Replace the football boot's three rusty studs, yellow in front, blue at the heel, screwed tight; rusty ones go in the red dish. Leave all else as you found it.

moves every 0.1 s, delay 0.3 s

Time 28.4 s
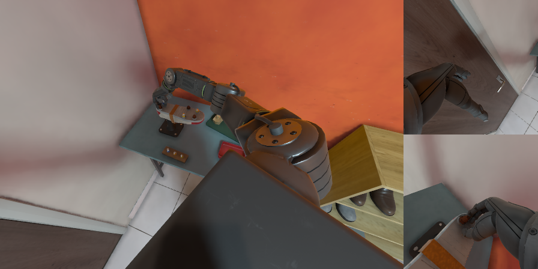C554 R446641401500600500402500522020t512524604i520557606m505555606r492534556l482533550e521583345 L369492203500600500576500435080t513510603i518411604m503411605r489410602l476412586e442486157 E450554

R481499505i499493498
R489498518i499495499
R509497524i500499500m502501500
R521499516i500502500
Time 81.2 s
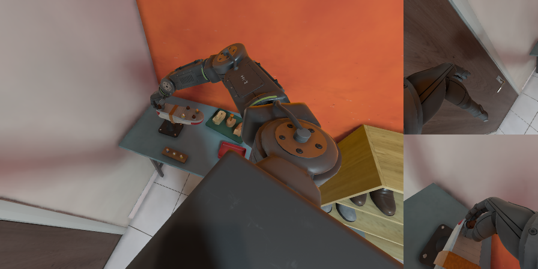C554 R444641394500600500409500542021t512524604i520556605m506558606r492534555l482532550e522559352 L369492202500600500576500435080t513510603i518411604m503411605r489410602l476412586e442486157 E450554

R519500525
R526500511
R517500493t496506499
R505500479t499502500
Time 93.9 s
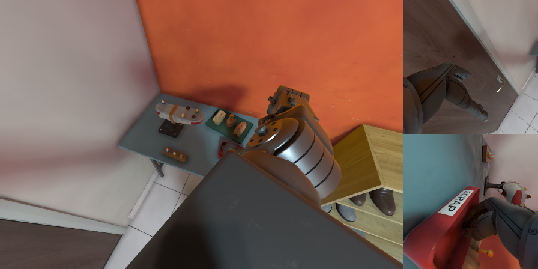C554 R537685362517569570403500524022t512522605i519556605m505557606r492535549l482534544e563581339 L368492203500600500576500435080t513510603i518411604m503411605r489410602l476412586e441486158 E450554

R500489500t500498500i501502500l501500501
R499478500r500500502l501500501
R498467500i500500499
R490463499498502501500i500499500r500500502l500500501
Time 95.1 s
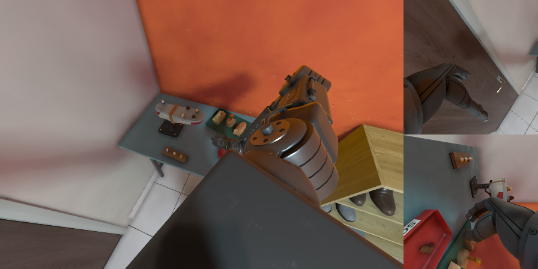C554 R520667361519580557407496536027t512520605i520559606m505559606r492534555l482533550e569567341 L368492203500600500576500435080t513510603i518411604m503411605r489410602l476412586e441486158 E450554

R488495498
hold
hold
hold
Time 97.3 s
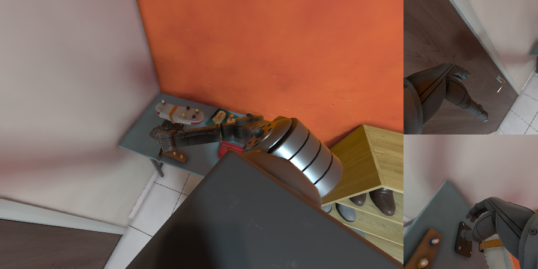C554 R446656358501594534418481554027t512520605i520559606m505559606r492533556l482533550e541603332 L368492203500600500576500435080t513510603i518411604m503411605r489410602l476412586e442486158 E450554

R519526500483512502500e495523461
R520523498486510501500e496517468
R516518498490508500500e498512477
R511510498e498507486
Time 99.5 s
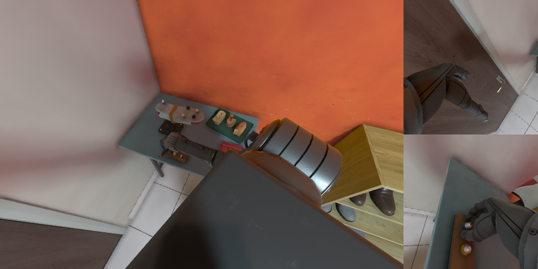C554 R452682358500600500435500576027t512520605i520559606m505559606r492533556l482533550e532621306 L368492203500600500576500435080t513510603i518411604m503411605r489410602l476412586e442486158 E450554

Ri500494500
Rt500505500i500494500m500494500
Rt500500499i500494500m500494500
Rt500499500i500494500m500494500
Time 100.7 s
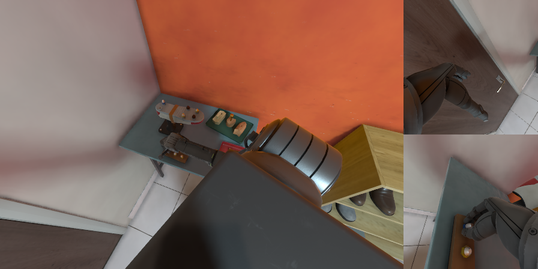C554 R452683358500600500435500576010t513524604i520545605m505549605r492533555l482533550e531621306 L368492203500600500576500435080t513510603i518411604m503411605r489410602l476412586e442486158 E450554

Rt500508498r500500498
hold
Rt499508498i500497499m500495498r500500498l500500498
hold
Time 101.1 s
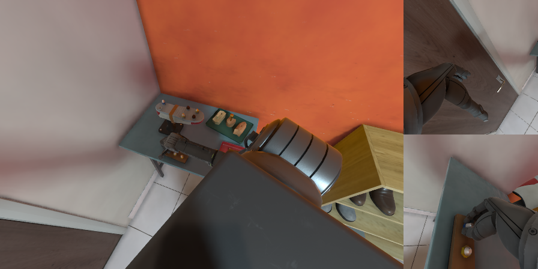C554 R452683358500600500435500576009t513525604i519545605m505548605r492533552l483533547e531621306 L368492203500600500576500435080t513510603i518411604m503411605r489410602l476412586e442486158 E450554

hold
Ri499498499r500501498l500501498
hold
R501500500
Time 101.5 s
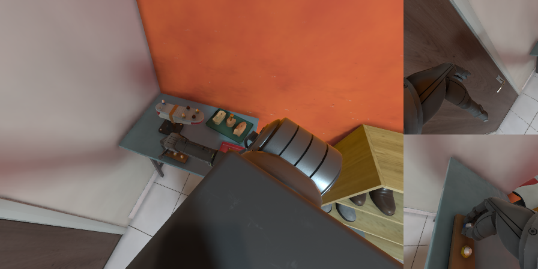C554 R452683358500600500435500576009t513525604i520544605m505548605r492533550l482533545e531621306 L368492203500600500576500435080t513510603i518411604m503411605r489410602l476412586e442486158 E450554

hold
Rr499501499l500501499
hold
hold
R501497500
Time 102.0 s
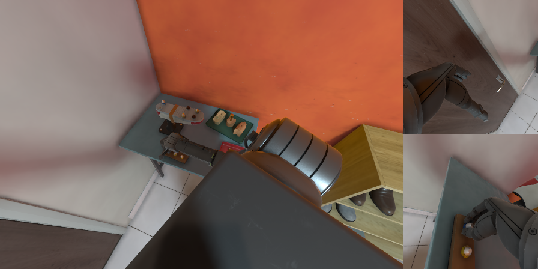C554 R452683358500600500435500576009t513525604i520545605m505548605r491535548l482535543e531621306 L368492203500600500576500435080t513510603i518411604m503411605r489410602l476412586e442486158 E450554

R501492500
R501485500
R500478501
R500470503
R499462507500499501500t498508497i500499499m500494497r500501500
R498459514500494501500
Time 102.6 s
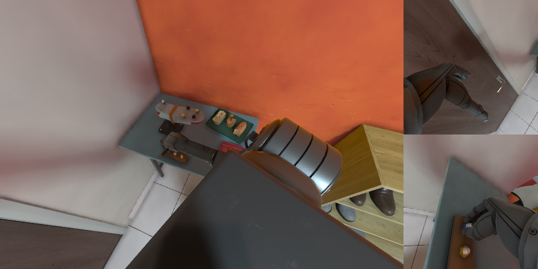C554 R452681358500600500435500576009t513525604i520545605m505548606r491535547l482535543e532621306 L368492203500600500576500435080t513510603i518411604m503411605r489410602l476412586e442486158 E450554

R496459521500488501500
R495457531500483500500
R493453538500480500500
R492449543500478500500
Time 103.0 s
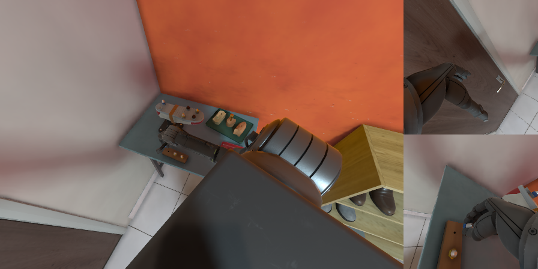C554 R451670360500600500434500575009t512525604i520545605m505548605r491535547l482535543e534620309 L368492203500600500576500435080t513510603i518411604m503411605r489410602l476412586e442486158 E450554

R492447545500477500500
R492446546500477500500t500509498i500499500
R492447545500478501500t500510498i500498500m499493496
R493452540500480501500t500511498m499492496r500501499
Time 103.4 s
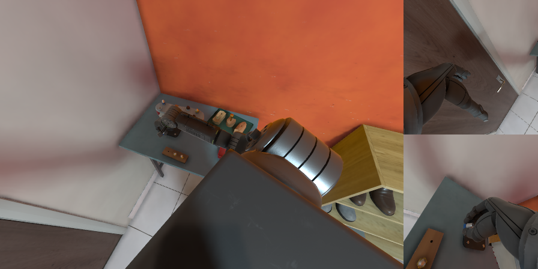C554 R449656371500600500420500560009t512525604i520545604m506548605r491536547l482535543e534612322 L368492203500600500576500435080t513510603i518411604m503411605r489410602l476412586e442486158 E450554

R494460536500481501500t500511497i499497499
R495471533500483500500
R494482532500485500500
R495495525500488500500
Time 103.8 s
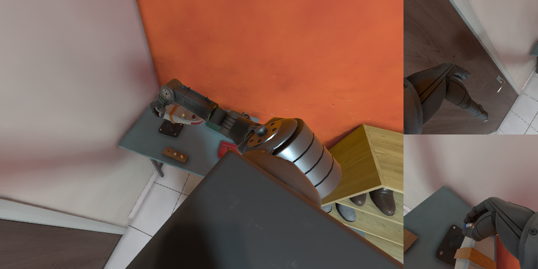C554 R446639386500600500407500538009t512525604i520545605m505548605r491536547l482535543e528601335 L369492203500600500576500435080t513510603i518411604m503411605r489410602l476412586e442486158 E450554

R497504517501492500500
R499507508
R500504503501498500500
Rt499509498i500499500
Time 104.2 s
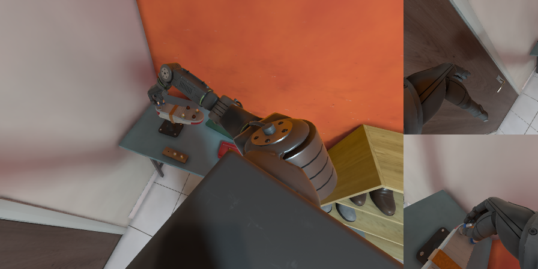C554 R444632397500600499402500521008t512525604i520545605m505548605r491536547l482535543e518591341 L369492203500600500576500435080t513510603i518411604m503411605r489410602l476412586e442486158 E450554

Rt499507498m500493497
hold
hold
hold
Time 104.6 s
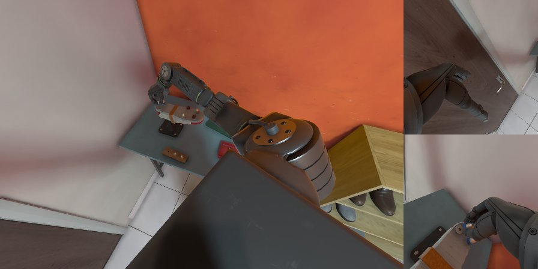C554 R443634399500600500401500517008t512525604i520545605m505548605r491536547l482535543e515590341 L369492202500600500576500435080t513510603i518411604m503411605r489410602l476412586e442486158 E450554

hold
hold
R502499498
hold
hold
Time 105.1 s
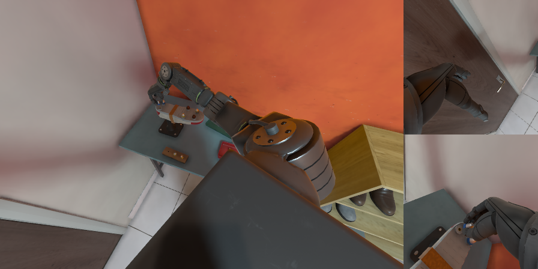C554 R443634399500600500401500517009t512525604i520545605m505548605r491536547l482535543e515590341 L369492202500600500576500435080t513510603i518411604m503411605r489410602l476412586e442486158 E450554

hold
hold
R501505499500500502500
R501510498
R501513498501500503500
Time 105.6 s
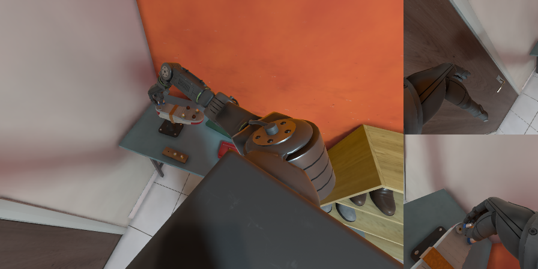C554 R443634399500600500401500517009t512525604i520545605m505548605r491536547l482535543e516590341 L369492202500600500576500435080t513510603i518411604m503411605r489410602l476412586e442486158 E450554

R501511498
R501509498
R501507498
R501506499
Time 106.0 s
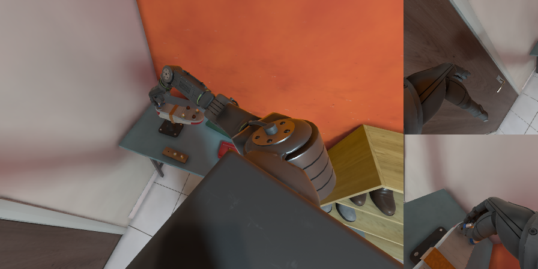C554 R443637398498600500401498517009t512525604i520545605m505548605r491536547l482535543e516591341 L369492202500600500576500435080t513510603i518411604m503411605r489410602l476412586e442486158 E450554

R501505499500501500500
R501503499500506500500t501508498i499497499m500495498
R501501499500513500500
R501501500500526500500t502510497i499496498m500494497
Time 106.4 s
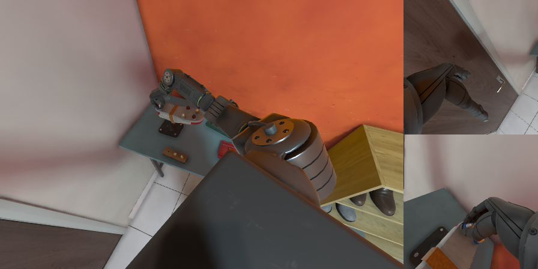C554 R443640398497600501401497517009t512525604i520545605m505548605r491536547l482535543e516592340 L369492202500600500576500435080t513510603i518411604m503411605r489410602l476412586e442486158 E450554

R501501500500538500500t502511497m499493497
R501501500500547500500t502511497
R501500500500551501500t501511497
R501500500501552501500
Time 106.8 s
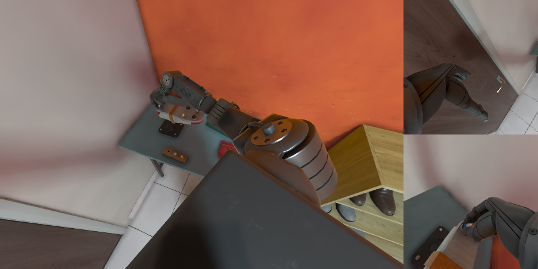C554 R443640398498600501406497534008t512526604i520544605m506549605r491536547l482535543e518594339 L369492202500600500576500435080t513510603i518411604m503411605r489410602l476412586e442486158 E450554

R502500500501551501500t500510497m500492497
R502500500501541500500
R502499500501528500500
R502497499501515500500
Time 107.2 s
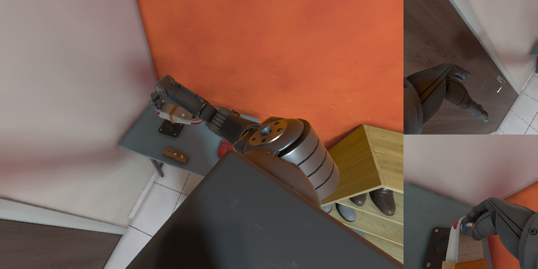C554 R443640399498600502437497578008t513526604i520545605m504549605r491536547l482535543e519600335 L369492203500600500576500435080t513510603i518411604m503411605r489410602l476412586e442486158 E450554

R502496499
hold
hold
hold
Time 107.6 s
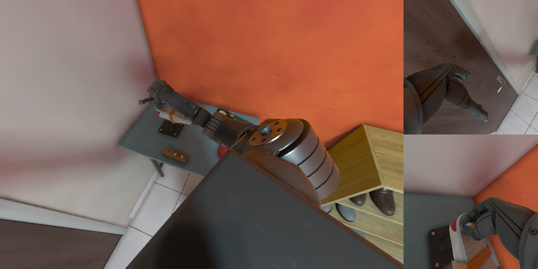C554 R444640399499600503464497593008t513527604i520545605m505549606r491536547l482535543e515602332 L369492202500600500576500435080t513510603i518411604m503411605r489410602l476412586e443486158 E450554

Rt499507498i499496499m500494497
Rt500502499i500499499m500498499
Rt500499500i500501500m500501500
Rt500499500i500501500m500501500
Rt500498500i500502500m500502500
Rt500497500i500502500
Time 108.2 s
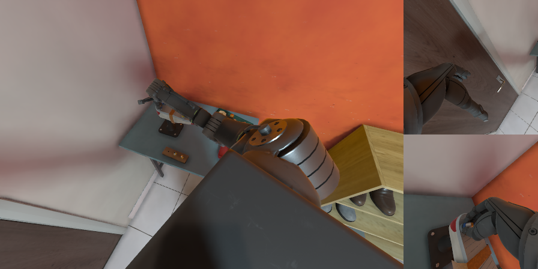C554 R444639399499600504465496594009t513526604i520546605m505550606r491536547l482535543e515602331 L369492202500600500576500435080t513510603i518411604m503411605r489410602l476412586e443486157 E450554

Rt500494500i500507499m500507499r500499501l500500501
Rt500496500i499510500
Rt500498500m500505499r500498505l500498504
Rr500499503l500499503
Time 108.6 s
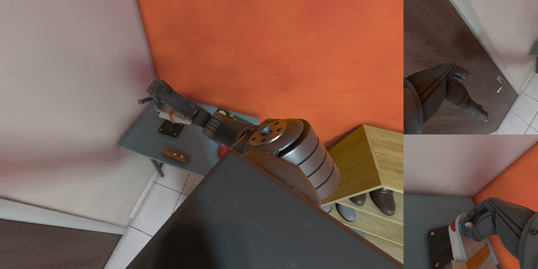C554 R444639399499600504465496594014t513523604i521548605m505552606r491536547l482535543e514602332 L369492202500600500576500435080t513510603i518411604m503411605r489410602l476412586e442486158 E450554

R501499500500497500500i500501500r500499506l501498505
R502499500500482500500
R502499500499464500500r500499504l501499503
R502499500500450500500r500500502
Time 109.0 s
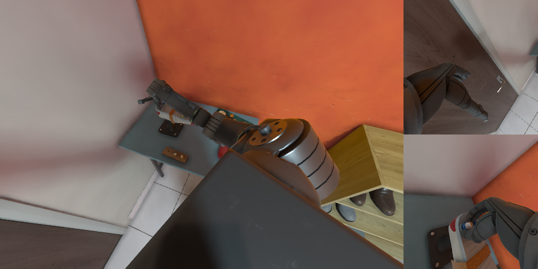C554 R444639399499600504465496594025t513520604i520558605m505558605r492535551l481534546e514602332 L369492203500600500576500435080t513510603i518411604m503411605r489410602l476412586e442486158 E450554

R502499500500444500500l500500501
R502498501500442501500
R502498502500444501500
R502500509499459501500
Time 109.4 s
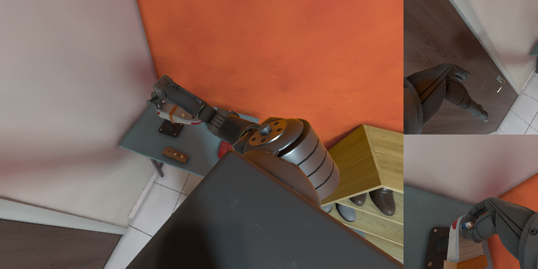C554 R444639399499600502433498574025t513520604i520558605m505558605r492534555l482533549e519600334 L369492202500600500576500435080t513510603i518411604m503411605r489410602l476412586e442486158 E450554

R502502514499477499500t500501500i500498500m500497500
R499502514t500504500m500498500
R494501507t501518495i499492498m500491497r500500498l500501499
R491499489t500502500i500499500m500499500r500499500l501500500
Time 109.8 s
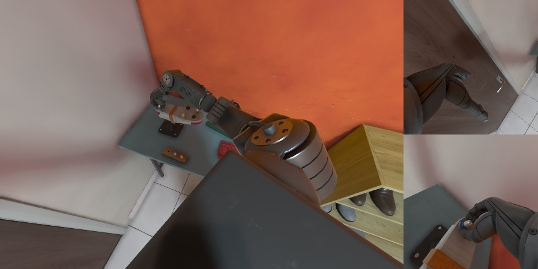C554 R444640400498600501404498527025t513520604i520557605m505558605r492534555l482533550e518593340 L369492203500600500576500435080t513510603i518411604m503411605r489410602l476412586e442486158 E450554

R491499472t501512497i499493499m500493498r500500499l500500499
R499499466t500492503i500503502m500504502r500500501l500500501
R508499471t506495502i500502501m500503501
R511499489t512497502
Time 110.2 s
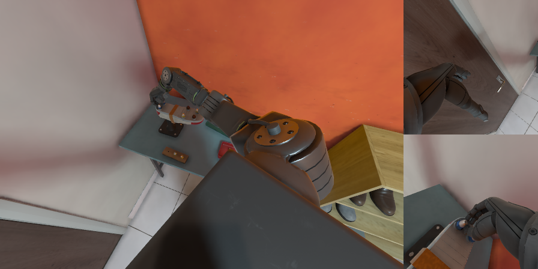C554 R443640402500600500403500523011t510529602i520553604m505552604r492534555l482533549e511588341 L369492202500600500576500435080t513510603i518411604m503411605r489410602l476412586e442486157 E450554

R512499511t504499501
R510500527t501501500
R508500532t499502500
R499500523
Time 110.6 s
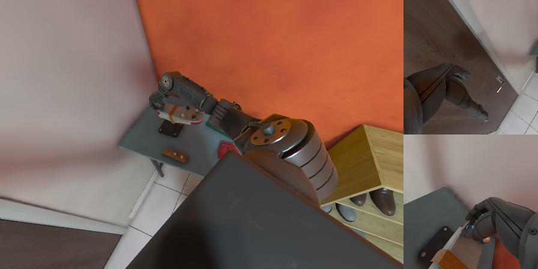C554 R444640395500600501403500523020t514522605i519555606m505555605r492534555l482533550e519594339 L369492202500600500576500435080t513510603i518411604m503411605r489410602l476412586e442486158 E450554

R490499508500500500500
R484498485
R486498469
R497499465
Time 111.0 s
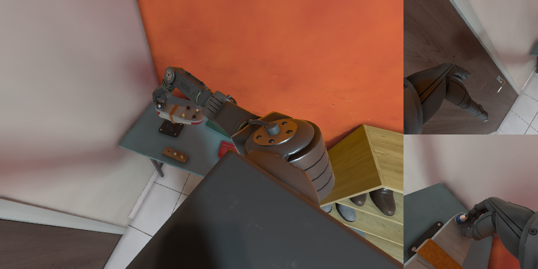C554 R446641403499600500403500523019t513523605i520555606m505556605r492534555l482533550e514589341 L369492203500600500576500435080t513510603i518411604m503411605r489410602l476412586e442486157 E450554

R508499473t503502499
R514499493t503504499
R513500513t500501499
R511500527
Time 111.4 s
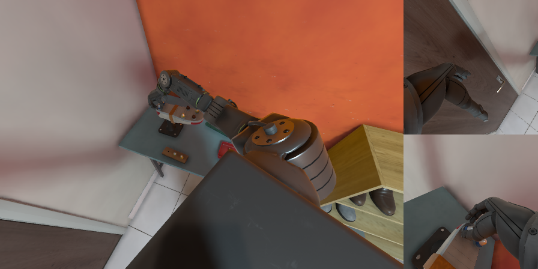C554 R442640396500600500403500523021t512521605i520555606m505556605r492534555l482533550e515592340 L369492202500600500576500435080t513510603i518411604m503411605r489410602l476412586e442486158 E450554

R507500531
R499499522
R490499508
R484499486
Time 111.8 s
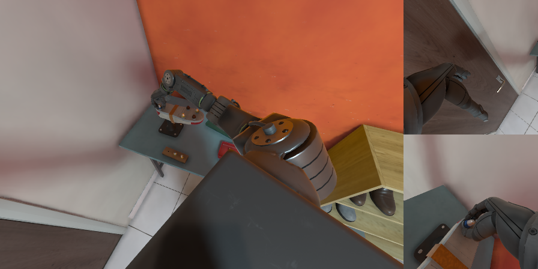C554 R445640400500600500403500522020t513523604i520556606m505556605r492534555l482533550e518592340 L368492203500600500576500435080t513510603i518411604m503411605r489410602l476412586e442486158 E450554

R486498470
R497499465
R508499472
R514499493t504505500
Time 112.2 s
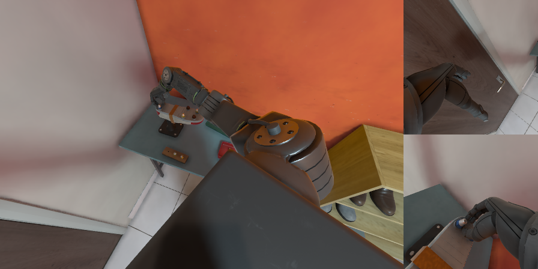C554 R443640401500600500403500523019t512523604i520555606m505556605r492534555l482533550e511588341 L369492202500600500576500435080t513510603i518411604m503411605r489410602l476412586e442486157 E450554

R513500513t501502500
R511500528
R507500531
R499499522
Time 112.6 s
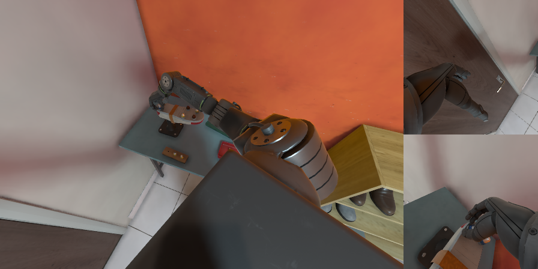C554 R444640395500600500403500523019t513523604i520555606m505556605r492534555l482533550e519595339 L369492202500600500576500435080t513510603i518411604m503411605r489410602l476412586e442486158 E450554

R489499507
R484498486
R486498469
R497499465
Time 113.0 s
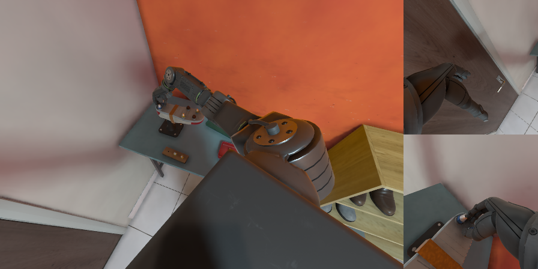C554 R445640403499600499403500523019t513524604i520555606m505556605r492534555l482533550e514589341 L369492203500600500576500435080t513510603i518411604m503411605r489410602l476412586e442486158 E450554

R508499472t504502500
R514499493t504505500
R513500513t501501500
R511500528
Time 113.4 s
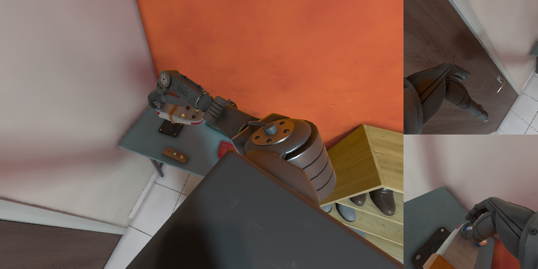C554 R442640396500600500403500523021t511521605i520555606m505556605r492534555l482533550e515592339 L369492202500600500576500435080t513510603i518411604m503411605r489410602l476412586e442486158 E450554

R507500531
R499499522
R489499507
R484498486
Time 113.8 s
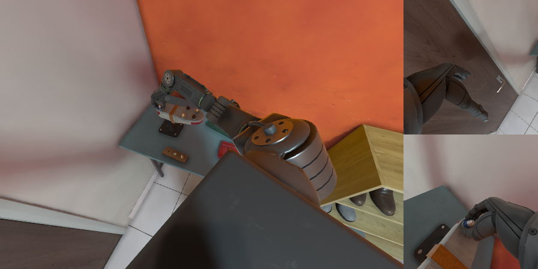C554 R445640400500600500403500522020t513523605i520556606m505556605r492534555l482533550e517593340 L368492203500600500576500435080t513510603i518411604m503411605r489410602l476412586e442486158 E450554

R486498469
R497499466
R509500472
R514500493t504505499
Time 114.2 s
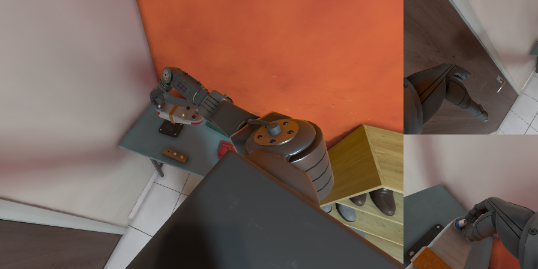C554 R442640401500600500403500523020t512523605i520555606m505556605r492534555l482533550e511588341 L369492202500600500576500435080t513510603i518411604m503411605r489410602l476412586e442486157 E450554

R513500513t501502500
R510499528
R507499531
R499499522
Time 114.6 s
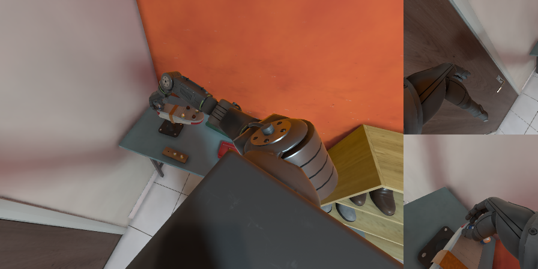C554 R444640395500600500403500523019t513523604i520555606m505556605r492534555l482533550e519595339 L369492202500600500576500435080t513510603i518411604m503411605r489410602l476412586e442486158 E450554

R490499507
R484499486
R486499469
R497499465e528521493
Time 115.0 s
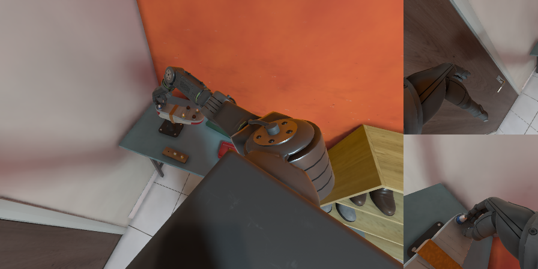C554 R445640403499600499403500523019t513524605i520555606m505556605r492534555l482533550e513589341 L369492203500600500576500435080t513510603i518411604m503411605r489410602l476412586e442486158 E450554

R508499472
R513499493t504505499
R513500513t501501500
R511500527
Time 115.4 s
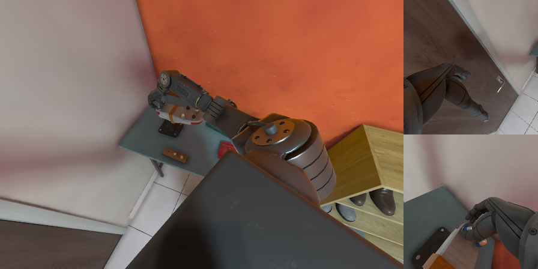C554 R442640396500600500403500523022t511521605i520555606m505556605r492534555l482533550e515592339 L369492202500600500576500435080t513510603i518411604m503411605r489410602l476412586e442486158 E450554

R509500531
R505499523
R501499513
hold
